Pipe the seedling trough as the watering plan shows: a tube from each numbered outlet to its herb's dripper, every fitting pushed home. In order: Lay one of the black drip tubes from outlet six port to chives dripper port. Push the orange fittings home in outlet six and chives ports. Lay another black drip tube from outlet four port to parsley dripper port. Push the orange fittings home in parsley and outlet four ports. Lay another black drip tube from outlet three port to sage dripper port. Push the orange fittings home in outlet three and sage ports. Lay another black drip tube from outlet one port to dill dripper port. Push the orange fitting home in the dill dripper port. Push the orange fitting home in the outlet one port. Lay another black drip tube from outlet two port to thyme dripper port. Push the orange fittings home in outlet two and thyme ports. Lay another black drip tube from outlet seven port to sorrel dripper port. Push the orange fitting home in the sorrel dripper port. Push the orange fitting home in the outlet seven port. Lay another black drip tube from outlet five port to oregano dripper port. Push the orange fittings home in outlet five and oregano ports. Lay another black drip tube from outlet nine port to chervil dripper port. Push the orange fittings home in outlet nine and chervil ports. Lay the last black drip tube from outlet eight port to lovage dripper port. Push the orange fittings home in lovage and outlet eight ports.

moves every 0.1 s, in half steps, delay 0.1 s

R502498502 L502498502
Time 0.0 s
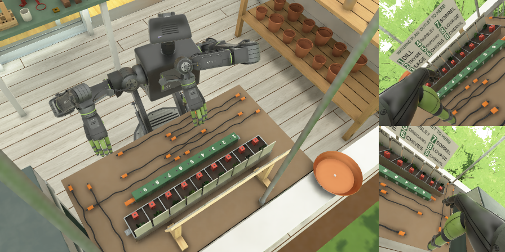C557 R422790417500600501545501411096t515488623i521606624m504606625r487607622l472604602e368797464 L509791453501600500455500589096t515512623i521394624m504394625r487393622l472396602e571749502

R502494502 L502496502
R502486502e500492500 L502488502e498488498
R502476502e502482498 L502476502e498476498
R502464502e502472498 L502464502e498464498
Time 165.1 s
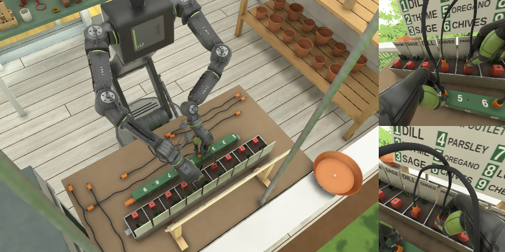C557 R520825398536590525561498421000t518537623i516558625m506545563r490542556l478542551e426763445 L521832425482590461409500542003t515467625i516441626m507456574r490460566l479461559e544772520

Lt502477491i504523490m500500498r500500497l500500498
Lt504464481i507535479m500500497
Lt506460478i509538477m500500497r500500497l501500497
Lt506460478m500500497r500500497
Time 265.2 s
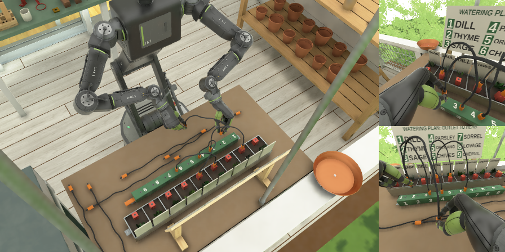C557 R504827460561579510517500401001t515536624i516559626m507545563r490544555l478542550e402772452 L545815444484579441404500526001t515464624i516442626m507455563r490457556l478458551e570774544

R526496477e521490494 L518504444t504471487i506530485
R526496477 L519504446
R526494477 L519504446
R526494477 L518506444
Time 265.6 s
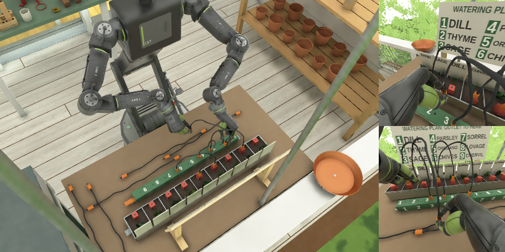C557 R510827455561579511517500401001t515536624i516559626m507545563r490544555l478542550e406770451 L549816430484579441404500526001t515464624i516442626m507455563r490457556l478458551e564774536

R525496479 L517504448
R514498487 L511502472e477492476
R504496497
L501496504t504474489i505527488
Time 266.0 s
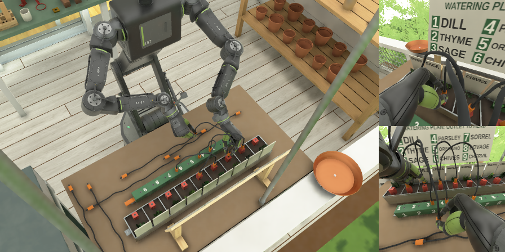C557 R515827450561579511517500401001t515536624i516559626m507545563r490544555l478542550e410770450 L552818419484579441404500526001t515464624i516442626m507455563r490457556l478458551e557773529

Lt503481493i503519493
Lt502486495i502515495
hold
R502500502 Li503516494
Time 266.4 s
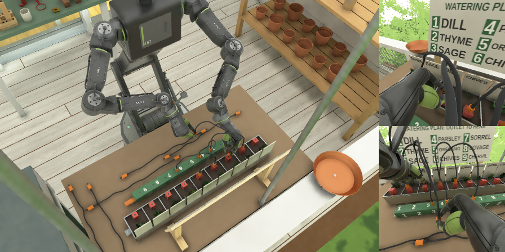C557 R515827450561579510517500401001t515536624i516559626m507545563r490544555l478542550e410770450 L552818420484579441404500526001t515464624i515441627m507455563r490457556l478458551e557773529

L501498504
R501498504
L503498504
hold
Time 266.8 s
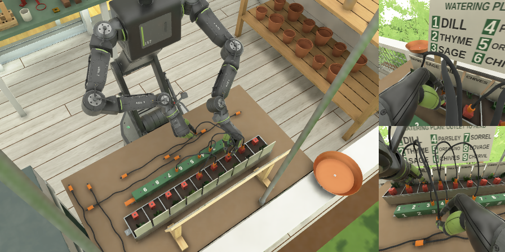C557 R515827450561579510517500401001t515536624i516559626m507545563r490544555l478542550e410770450 L552818420484579441404500526001t515464624i516441626m507455563r490457556l478458551e557773529

hold
L498504502498500498500
L499510504
L499510504498500498500
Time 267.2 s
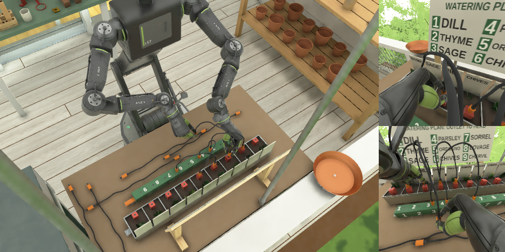C557 R515827450561579510517500401001t515536624i516559626m507545563r490544555l478542550e410770450 L552819420485579440404501526001t515464624i516441626m507455563r490457556l478458551e557774530

L501506504
L500506502
L500504502
Lt503484495i503517494
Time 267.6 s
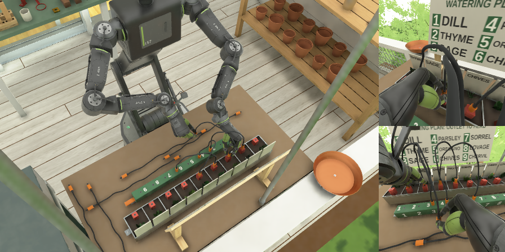C557 R515827450561579510517500401001t515536624i516559626m507545563r490544555l478542550e410770450 L552820420485578439404502526001t515464624i516441626m507455563r490457556l478458551e557774530

Lt503482493i503520492
Lt503479492i503523491
Lt503476490i504526489
Lt503474489i504528487
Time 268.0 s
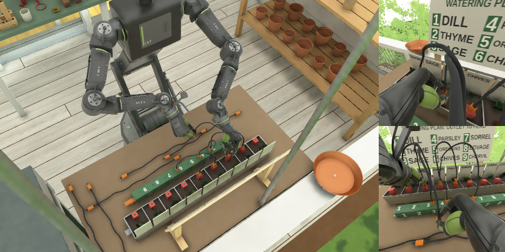C557 R515827450561579510517500401001t515536624i516559626m507545563r490544555l478542550e410770450 L552821420485578439404502526001t516464624i517442626m507455563r490457556l478458551e556775530

Lt504471487i504531485
hold
hold
L499506504i506530485
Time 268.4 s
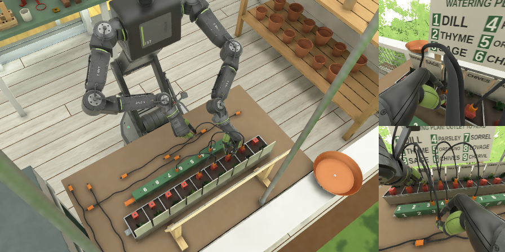C557 R515827450561579510517500401001t515536624i516559626m507545563r490544555l478542550e410770450 L553820420485578439404502526001t516464624i516442626m507455563r490457556l478458551e556775530

L497508505
hold
L498506502
hold
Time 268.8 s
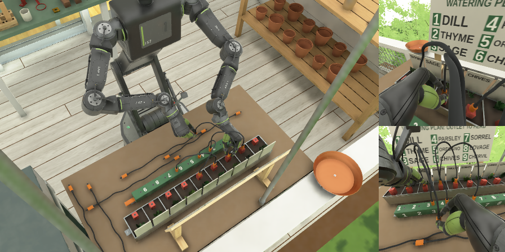C557 R515827450561579510517500401001t515536624i516559626m507545563r490544555l478542550e410770450 L552821420485578439403502526000t516464624i516442626m507455563r490457556l478458551e556775530

hold
hold
L497510505
L497512505
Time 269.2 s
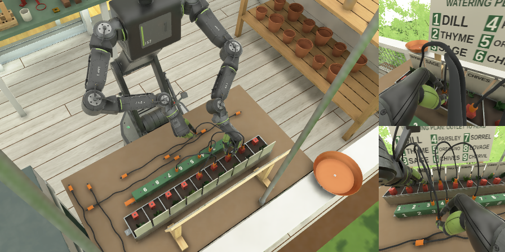C557 R515827450561579510517500401001t515536624i516559626m507545563r490544555l478542550e410770450 L553821420485578439404502526000t516464624i516442626m507455563r490457556l478458551e556775530

L497512505
L496510503
Lt502472487
hold
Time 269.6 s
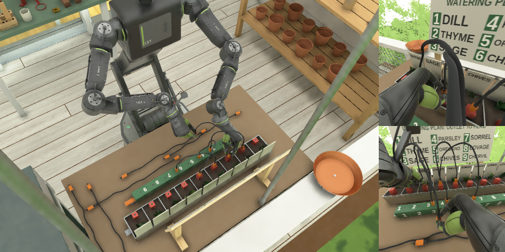C557 R515827450561579510517500401001t515536624i516559626m507545563r490544555l478542550e410770450 L552821420485578439403502526000t516464624i516442626m507455563r490457556l478458551e556775530

Lt501478492i504524490
L496504503t500493498i501509498
L498500500500500500500t500501500i500499500
L498500500t500503500i499497500
